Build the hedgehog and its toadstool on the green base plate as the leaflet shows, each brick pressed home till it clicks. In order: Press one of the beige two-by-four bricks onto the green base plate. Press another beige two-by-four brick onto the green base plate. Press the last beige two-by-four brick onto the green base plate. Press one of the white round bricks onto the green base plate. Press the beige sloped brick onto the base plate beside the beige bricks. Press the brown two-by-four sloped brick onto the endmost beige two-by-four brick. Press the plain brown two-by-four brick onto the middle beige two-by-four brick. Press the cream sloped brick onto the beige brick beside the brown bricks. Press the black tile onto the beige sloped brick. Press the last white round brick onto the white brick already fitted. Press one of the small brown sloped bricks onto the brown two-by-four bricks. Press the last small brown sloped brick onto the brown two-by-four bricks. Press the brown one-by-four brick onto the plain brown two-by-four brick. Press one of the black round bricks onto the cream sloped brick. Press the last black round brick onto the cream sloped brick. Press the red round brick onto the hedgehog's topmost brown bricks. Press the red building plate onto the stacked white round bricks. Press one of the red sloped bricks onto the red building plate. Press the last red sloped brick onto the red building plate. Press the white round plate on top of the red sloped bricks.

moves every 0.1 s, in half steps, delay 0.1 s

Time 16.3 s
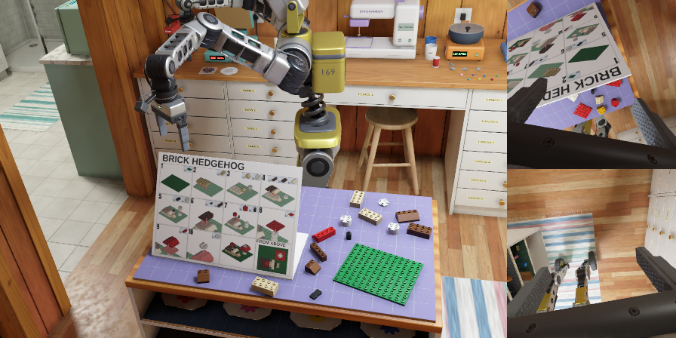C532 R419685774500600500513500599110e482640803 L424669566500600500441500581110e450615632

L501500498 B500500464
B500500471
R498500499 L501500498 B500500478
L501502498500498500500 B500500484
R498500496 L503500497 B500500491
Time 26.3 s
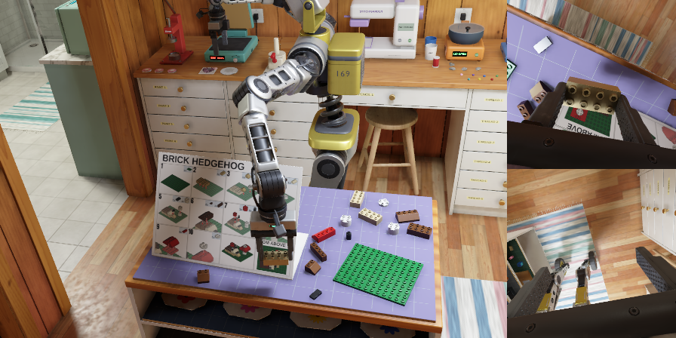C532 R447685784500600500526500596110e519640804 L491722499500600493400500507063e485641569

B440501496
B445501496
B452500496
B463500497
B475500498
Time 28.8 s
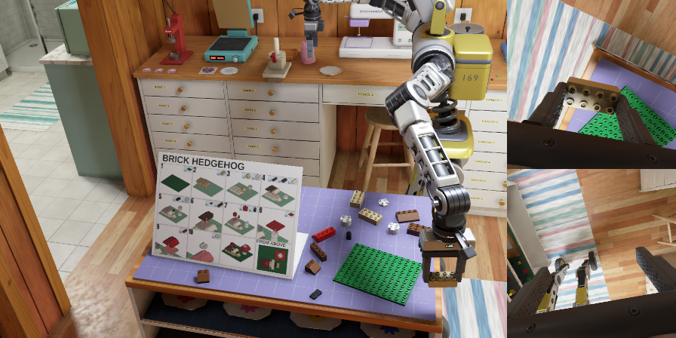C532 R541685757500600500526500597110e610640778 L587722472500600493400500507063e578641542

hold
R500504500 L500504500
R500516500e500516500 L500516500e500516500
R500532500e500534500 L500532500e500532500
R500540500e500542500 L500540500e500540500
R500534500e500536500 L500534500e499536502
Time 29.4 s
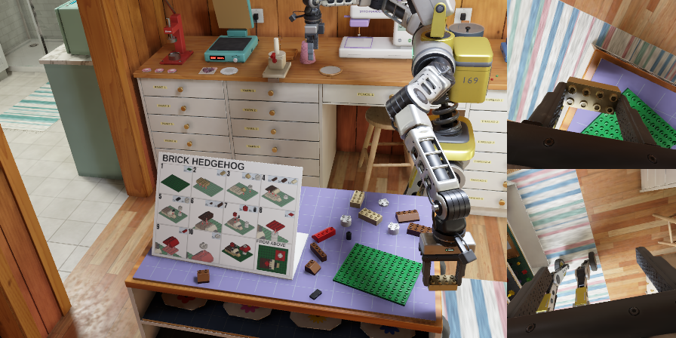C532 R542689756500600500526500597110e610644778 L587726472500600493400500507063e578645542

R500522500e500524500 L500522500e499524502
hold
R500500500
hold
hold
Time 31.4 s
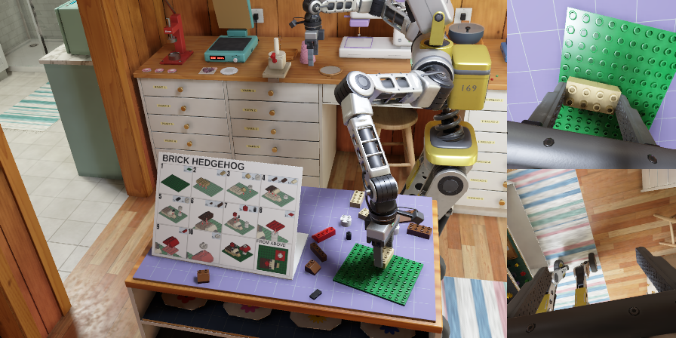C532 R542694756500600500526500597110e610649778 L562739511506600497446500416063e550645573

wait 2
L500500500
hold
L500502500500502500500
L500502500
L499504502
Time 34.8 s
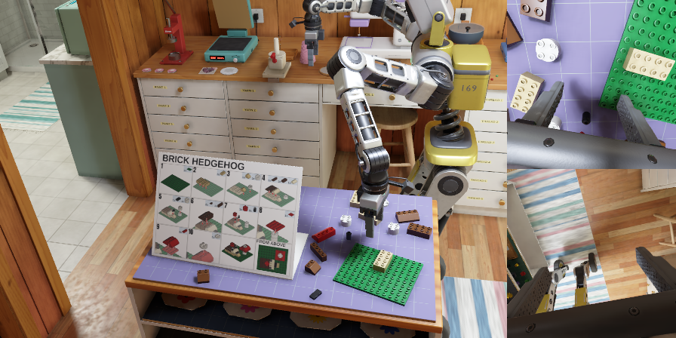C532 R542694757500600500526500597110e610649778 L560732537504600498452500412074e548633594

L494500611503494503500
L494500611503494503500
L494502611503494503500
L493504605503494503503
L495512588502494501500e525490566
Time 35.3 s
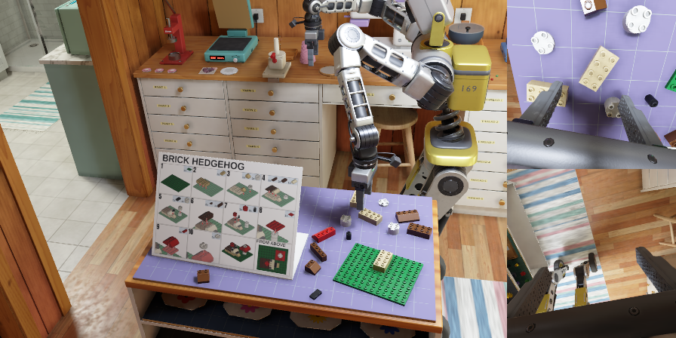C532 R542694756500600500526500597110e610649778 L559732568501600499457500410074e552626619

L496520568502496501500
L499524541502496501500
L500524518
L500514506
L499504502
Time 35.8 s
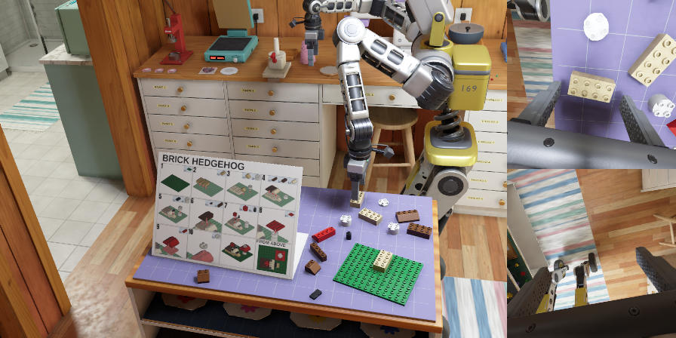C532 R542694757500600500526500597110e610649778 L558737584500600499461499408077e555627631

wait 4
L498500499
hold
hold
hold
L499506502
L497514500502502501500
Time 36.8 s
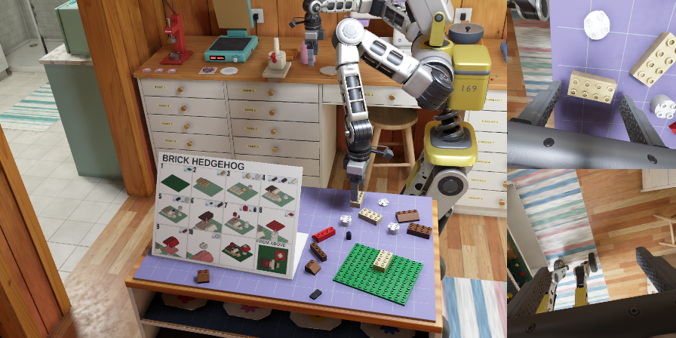C532 R542694757500600500526500597110e610649778 L558737584500600500460500408077e555627630

L498524499
L500528500500502500500
L500524500
L500518500
hold
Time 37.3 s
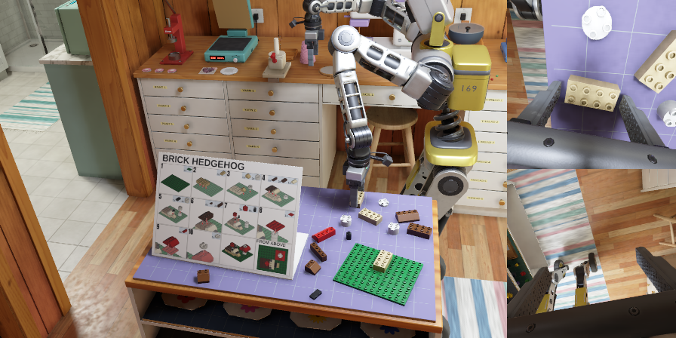C532 R542694757500600500526500597110e610649778 L557743584500600500459500409077e552632628

hold
hold
L500500500500500500460
L500500500500500500460
L500500500500500500460
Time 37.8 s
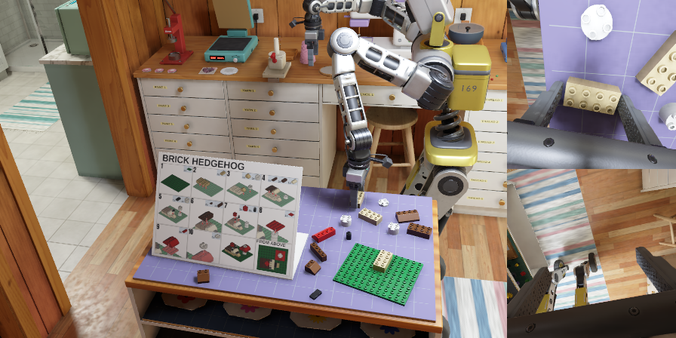C532 R542694757500600500526500597110e610649778 L557744584500600500459500409063e551633628

L500500500500500500490
L500500500500500500490
L500500500500500500490
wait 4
L500486497
L501472493
L505458470500502500500
L509450441500504500500
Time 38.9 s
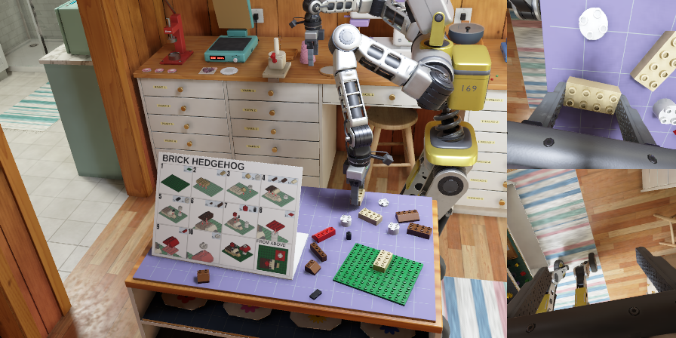C532 R542694757500600500526500597110e610649778 L558740582500600500459500409063e552630628

L514462411500506500500e491480431
L515480391500506500500e481498406
L519490381500506500500e480512398
L520490380498506499500e487516402
L517490380498506499500
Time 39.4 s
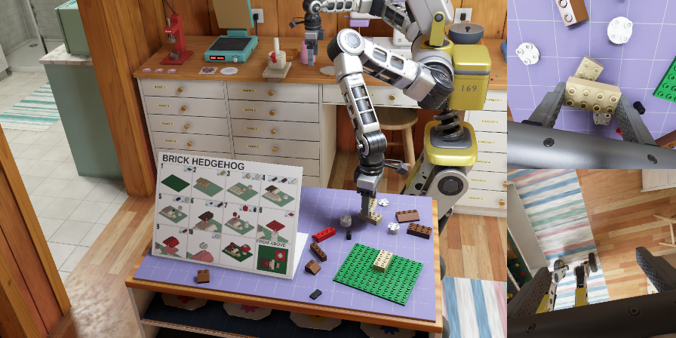C532 R542694756500600500526500597110e610649778 L562732555500600501454501411063e550627608

L516490381
L519490381499504502500
L519490381499506502500
L516492387499506502500
L515498397
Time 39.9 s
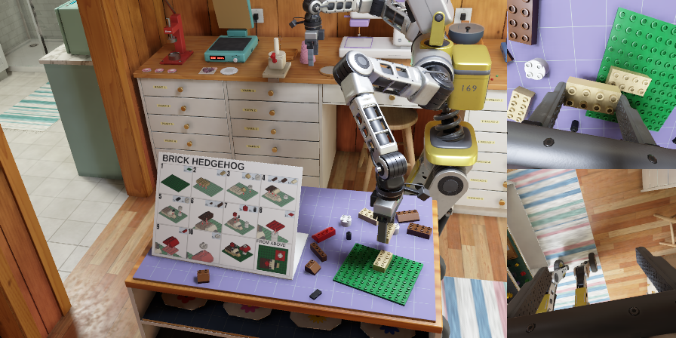C532 R542694756500600500526500597110e610649778 L567730522500600501450501414063e551634582

L512516423498504499500
L506532450
L500540476499502502500
L498540493
L499534502
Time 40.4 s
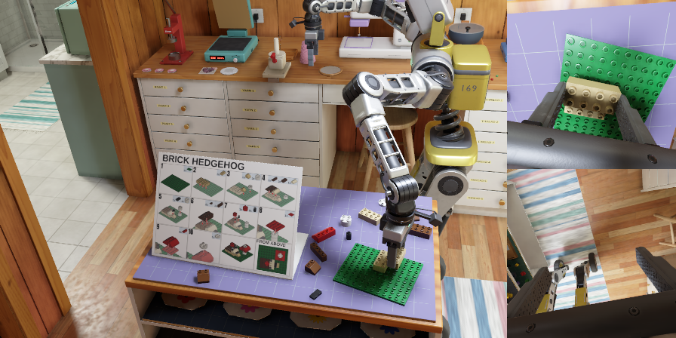C532 R542694756500600500526500597110e610649778 L569736506500600500447500415063e555643567

L497528503
L497516503
hold
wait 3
L499500502
L499502502
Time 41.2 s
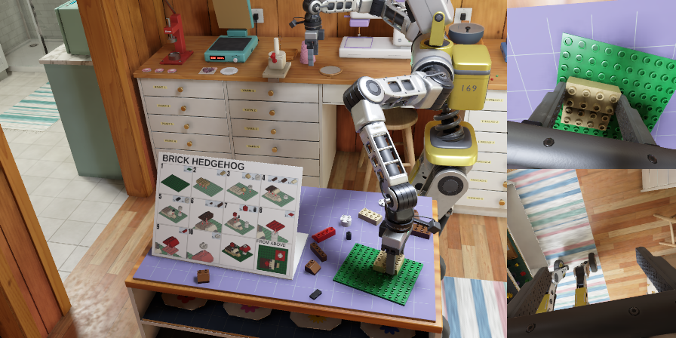C532 R542694757500600500526500597110e610649778 L569741507500600500447500415063e555646565

L499504502
hold
L498504499
L500504500
L500510500
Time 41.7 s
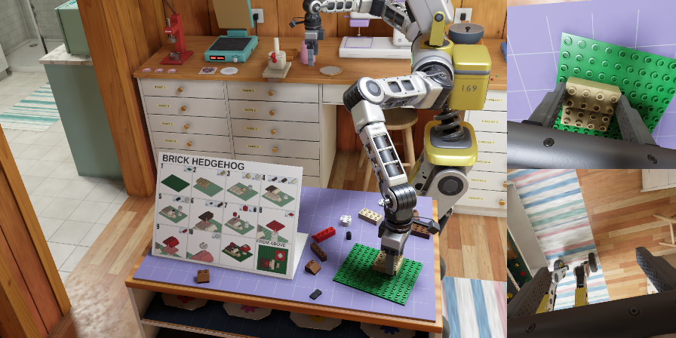C532 R542694757500600500526500597110e610649778 L569742507500600500447500415063e555646565

L500516500
L500522500
L500528500
L500526500
hold
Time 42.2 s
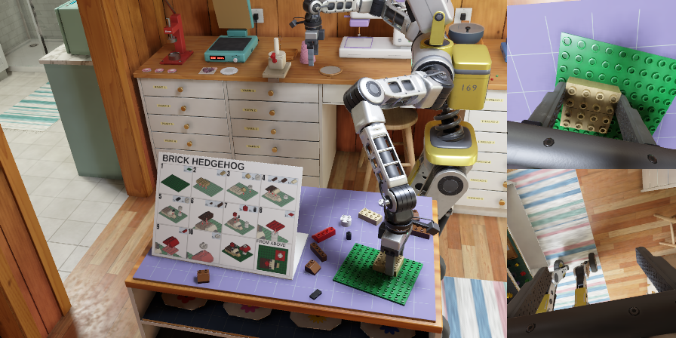C532 R542694757500600500526500597110e610649778 L568743507500600500447500415063e555647564

hold
L500514500
L500504500500500500510
L500502500500500500508
hold
hold
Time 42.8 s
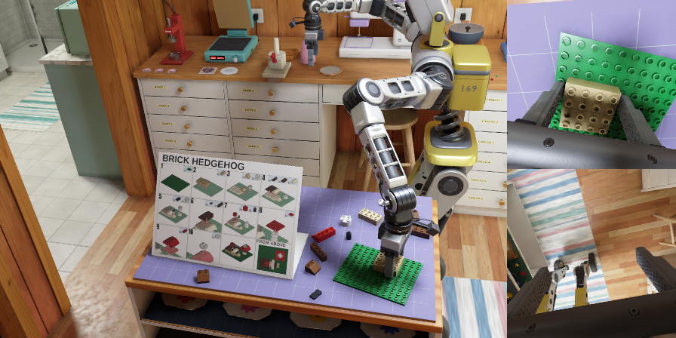C532 R542694756500600500526500597110e610649778 L568743507500600500447500415071e555646565

hold
hold
L500486500
L499472502500496500500
L498456514500484500500
L497448531501470498500
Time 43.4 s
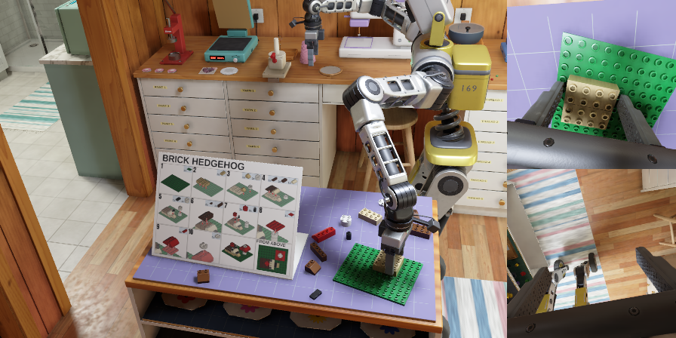C532 R542694756500600500526500597110e610649778 L568740507500600500448500415071e555645566

L493460560500454500500
L492482583500442500500
L491494593500438500500e480476575
L490500594501438498503
L491500596503436500500
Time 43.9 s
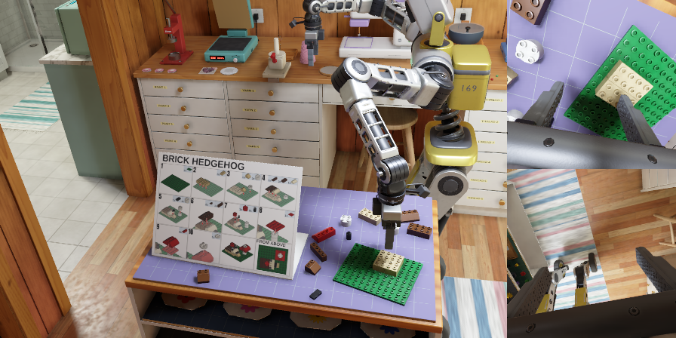C532 R542694757500600500526500597110e610649778 L567732525500600499490499400071e549637583

L492500594500436500500
L491502596500438500500
L491504593503440500500
L492512583503444500500
L495522567500450500503e502500552
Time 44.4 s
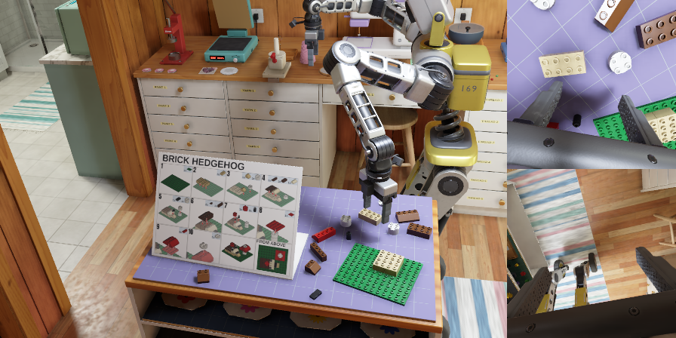C532 R542694757500600500526500597110e610649778 L564732551500600500548500412074e546635607

L497524540500464500500
L498522517502480501500
L499514504503492500500
hold
L500500500500500500500
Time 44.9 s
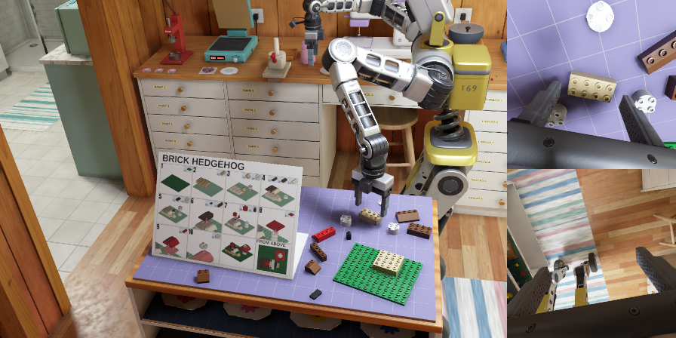C532 R542694756500600500526500597110e610649778 L563737561500600500571500430077e546636614

L500500500
hold
L498506499
L500514500
L500524500
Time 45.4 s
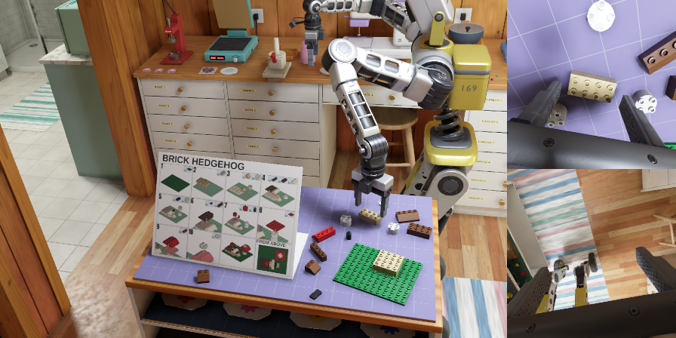C532 R542694757500600500526500597110e610649778 L563738561500600500571500430077e546636613

L500528500
L500524500
L500518500
hold
L500502500
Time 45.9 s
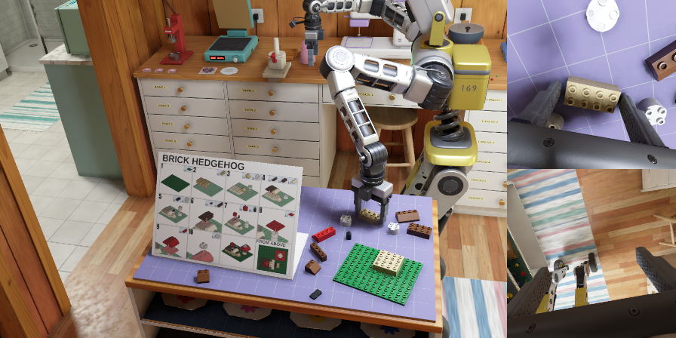C532 R542694757500600500526500597110e610649778 L563744561500600500571500430077e544641611

L500500500500500500460
L500500500500500500460
L500500500500500500460
L500500500500500500490
L500500500500500500490
L500500500500500500490
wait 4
L501488498500506500500
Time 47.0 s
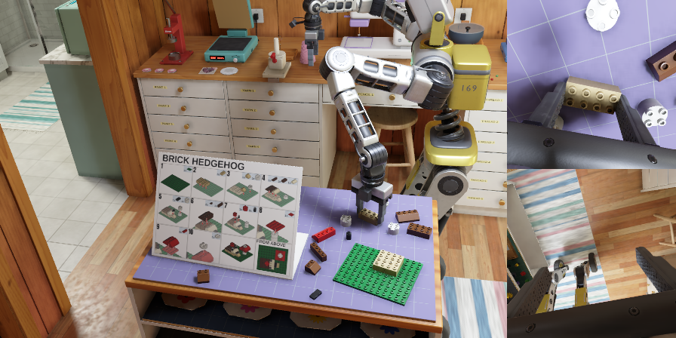C532 R542694757500600500526500597110e610649778 L563744561500600500571500430063e544641611

L502474491500516500500
L506462471500530500500
L512458444500544500500
L517466417500554500500
L520478401500560500500
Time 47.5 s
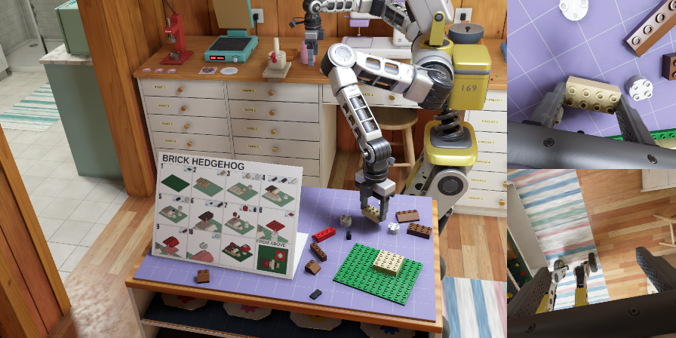C532 R542694757500600500526500597110e610649778 L565737554500600500554500416063e545638608

L522484395500564500500e510504406
L524484393499564502500
L524484393499564502500
L524484393497564500500
L523488398498562499500
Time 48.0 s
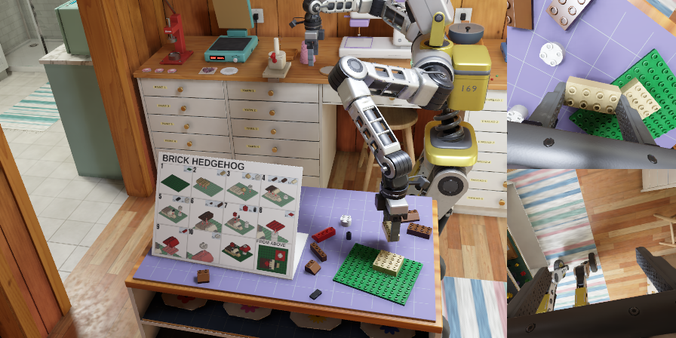C532 R542694757500600500526500597110e610649778 L571731526500600501497501400063e548639583

L522494405500558500500
L516512427499548502500
L509528453497536500500
L503538476497520500500
L500540494
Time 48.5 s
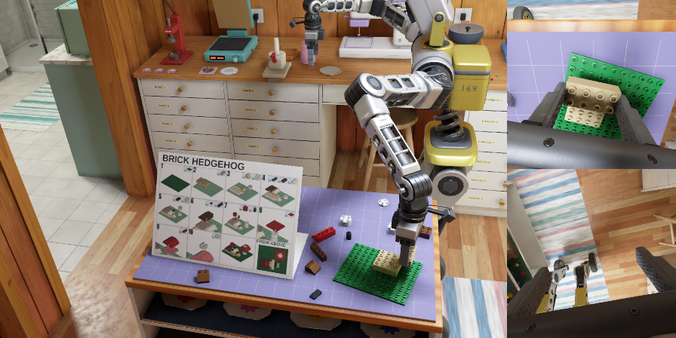C532 R542694756500600500526500597110e610649778 L576733503500600500450500413063e556644564

L499534502500502500500
L497526503
L497516503
hold
L500500500
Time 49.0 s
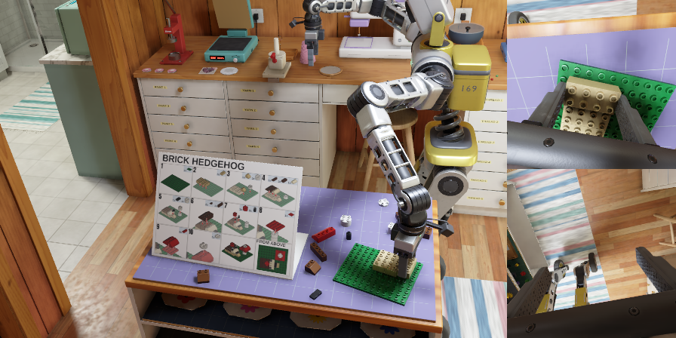C532 R542694756500600500526500597110e610649778 L575741503500600500447500415063e557648561

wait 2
L497500500
L497500500500498500500
L499502502
hold
L500502500
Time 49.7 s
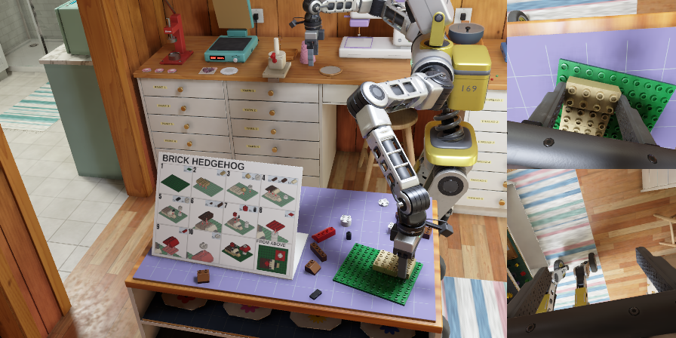C532 R542694757500600500526500597110e610649778 L575741503500600500448500415063e557648561

L500504500
L500504500
L500504500
L500510500
L500516500
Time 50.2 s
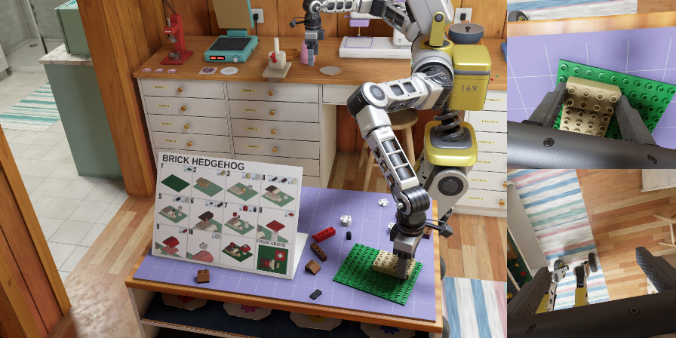C532 R542694757500600500526500597110e610649778 L575742503500600500447500415063e557648561

L500522500
L500528500
L500526500
hold
hold
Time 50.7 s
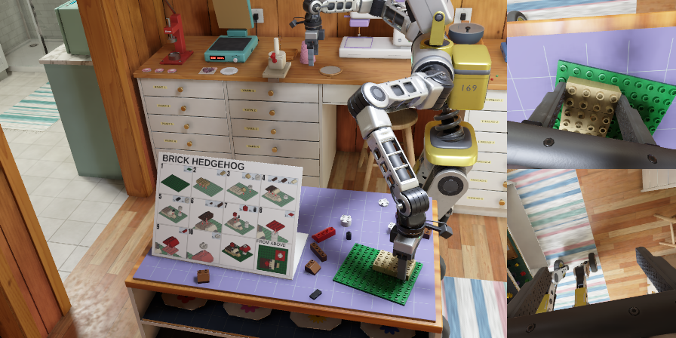C532 R542694757500600500526500597110e610649778 L575743503500600499447500415063e557649561

L500512500
L500504500502500501510
L500502500502500501508
L500500500
hold
hold
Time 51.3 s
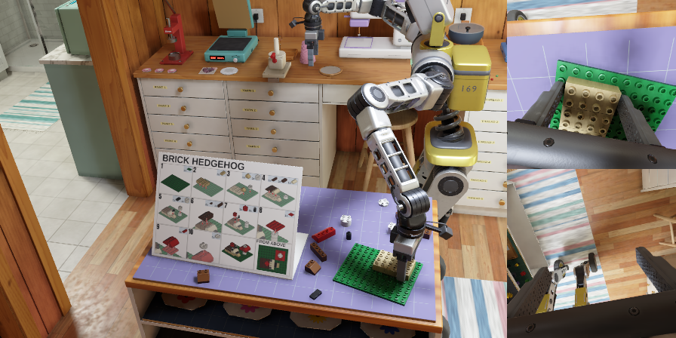C532 R542694756500600500526500597110e610649778 L575743503500600500447500415071e557649561

hold
L500488500
L500472503
L500456521500498500500
L502448544500496500500
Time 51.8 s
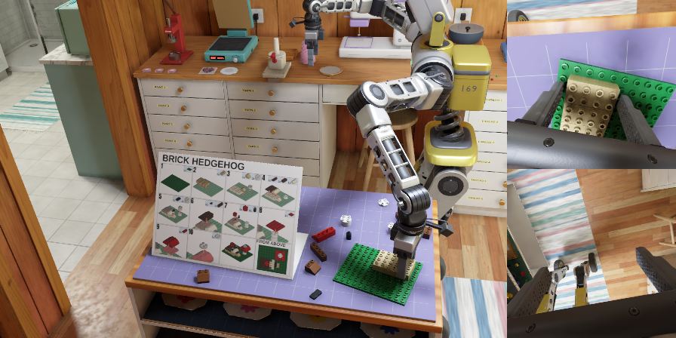C532 R542694756500600500526500597110e610649778 L575740503500600500447500415071e557647562

L503462576500494500500
L505486605500492500489
L506498619501492498500
L506502619501492498491e487458576
L505508605500492500500
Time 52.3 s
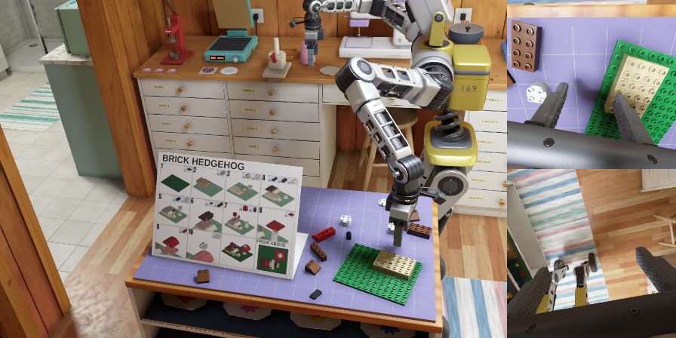C532 R542694757500600500526500597110e610649778 L576732526500600500453500412060e551636579

L504516583500494500493
L504524551501496498500
L502524525
L501516508
hold
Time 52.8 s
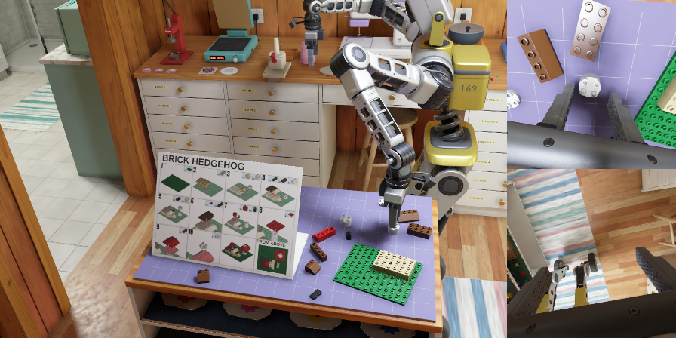C532 R542694757500600500526500597110e610649778 L577736545500600500457500410044e550631590

hold
hold
L500506500
L500514500500498500500
L500524500
L498530499
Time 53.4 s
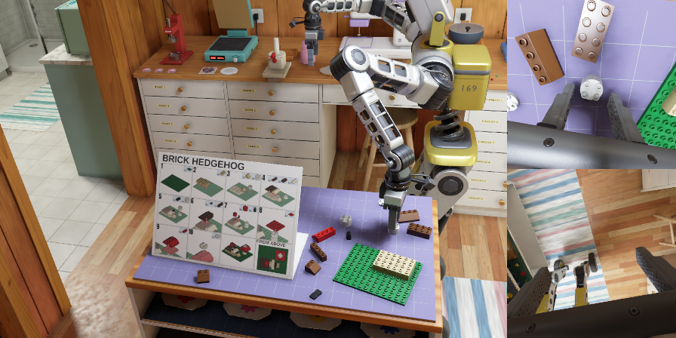C532 R542694757500600500526500597110e610649778 L577739545500600500457500410044e549633588

L500524500
L500516500
L500508500
hold
hold
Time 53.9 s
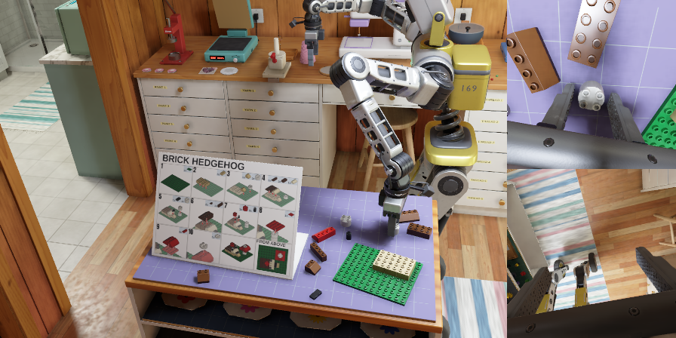C532 R542694757500600500526500597110e610649778 L577744545500600500458500409044e549636585

L500500500500500500460
L500500500500500500460
L500500500500500500469
hold
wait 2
L498488499
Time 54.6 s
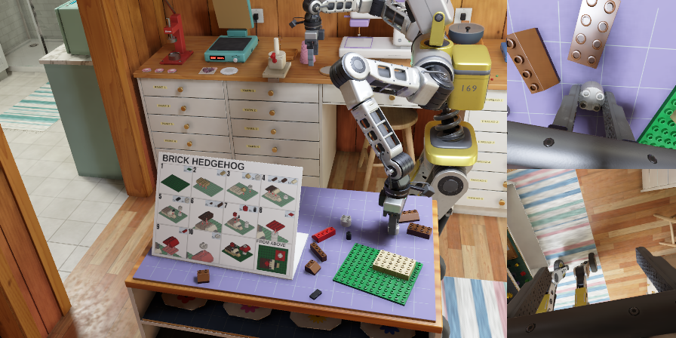C532 R542694757500600500526500597110e610649778 L577744545500600500458500409030e549636585

L495472493
L480458477500502500500
L461454456500506500500
L443468432500506500500
L430486413500506500500
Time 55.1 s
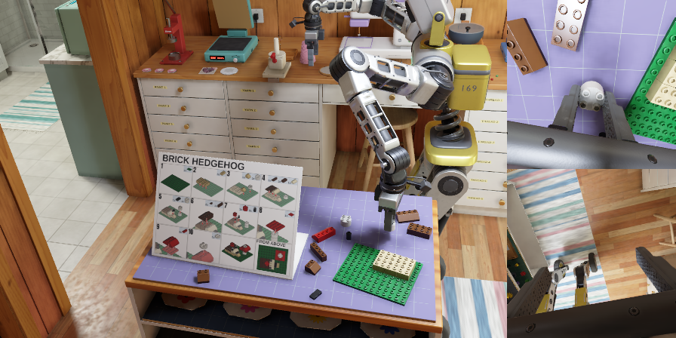C532 R542694757500600500526500597110e610649778 L571735538500600500455500411030e549633589

L425496406500506500500
L424498408500506500500
L424500410499508502500
L427504416
L443516432500504503500
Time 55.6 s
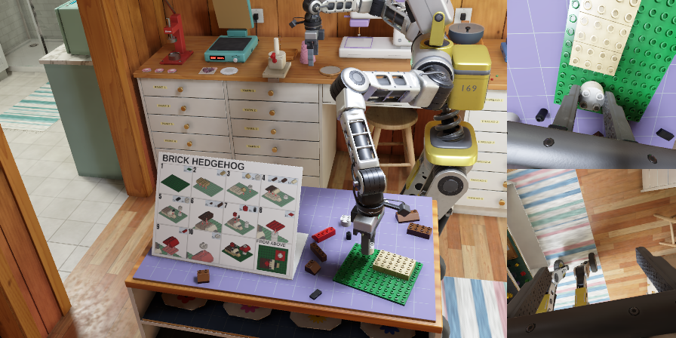C532 R542694757500600500526500597110e610649778 L550734513501600500450501414030e548644578

L460528452500506503500
L478532473
L491530492
L497518500
hold
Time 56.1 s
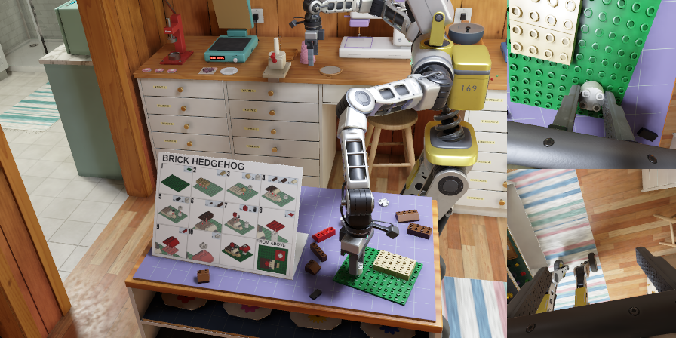C532 R542694757500600500526500597110e610649778 L543741504500600500447500415030e551655569

L500500500
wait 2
L500502500
hold
L502504501
L502504501
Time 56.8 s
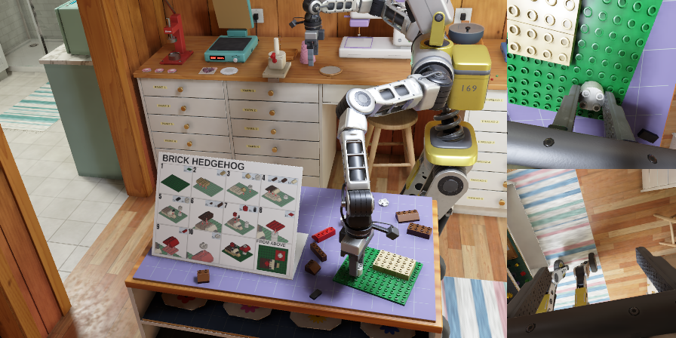C532 R542694757500600500526500597110e610649778 L543741504500600500447500415030e551655568

L500504500
L500506500
L500508500
L500514500
L500518500
L500518500
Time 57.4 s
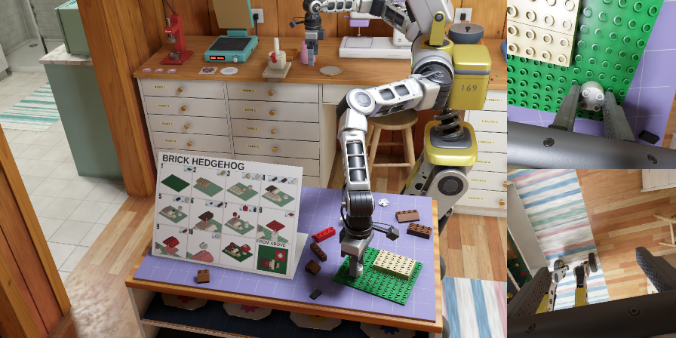C532 R542694757500600500526500597110e610649778 L543742504500600500447500415030e551656568

L500516500
hold
hold
L500510500
L500504500500500500510
L500502500500500500509
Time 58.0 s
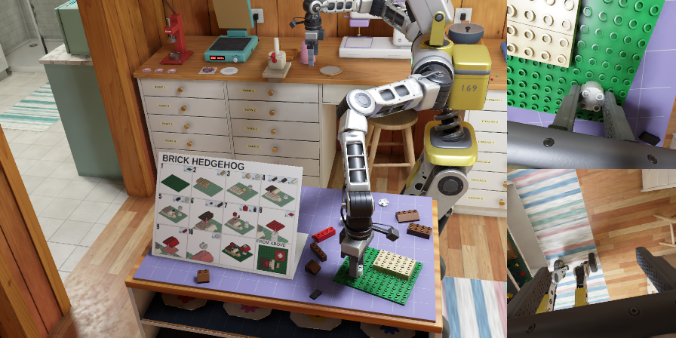C532 R542694757500600500526500597110e610649778 L543743504500600500447500415030e551656568

hold
hold
hold
hold
L500486500
L500468500
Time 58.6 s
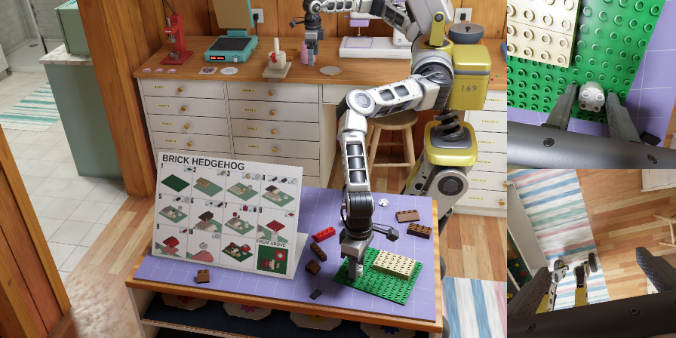C532 R542694756500600500526500597110e610649778 L543743504500600500447500415039e551656568

L499442502
L499418502
L496396505
L494384510
L490382518e506440529
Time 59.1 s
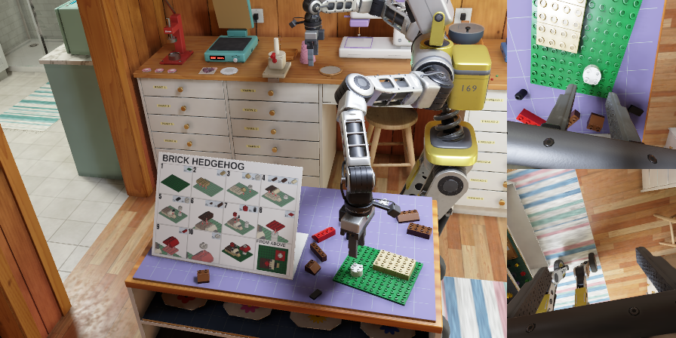C532 R542694756500600500526500597110e610649778 L543724504499600500447500415039e551646572

L487384524e508442533
L481386531e507448538
L475390541e506454542
L467398553e504460551
L462406565e502464555
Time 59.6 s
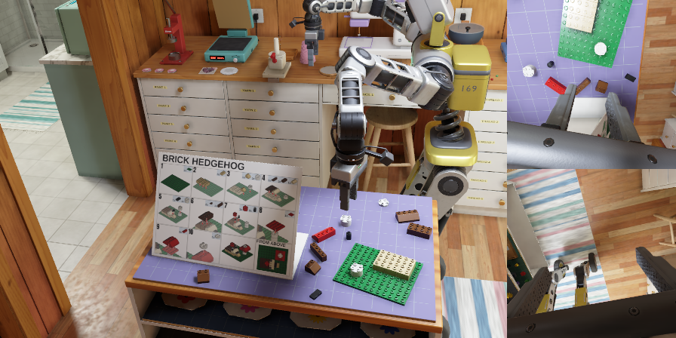C532 R542694756500600500526500597110e610649778 L538692512499600500447500415039e552631583

L456420575501500498500e500472561
L451434584e499480565
L443452593e498488570
L440468599e498496572
L439482604e497504571
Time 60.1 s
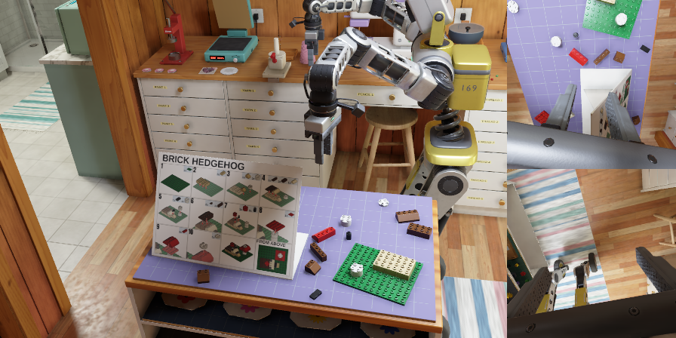C532 R542694757500600500526500597110e610649778 L524671536500600500447500415039e552624600

L439494604e499510568
L439506604e497516564
L438514602e499520560
L439526601e497524556
L442538598e498530551
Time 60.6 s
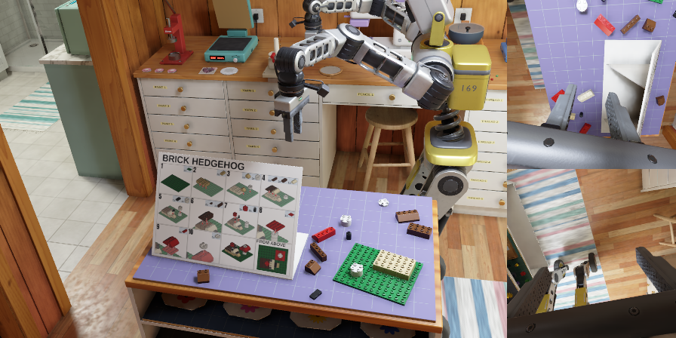C532 R542694757500600500526500597110e610649778 L507671565500600500447500415039e551627619

L449548586e496534544
L456556573e495534536
L466556555
L475554541
L481554534
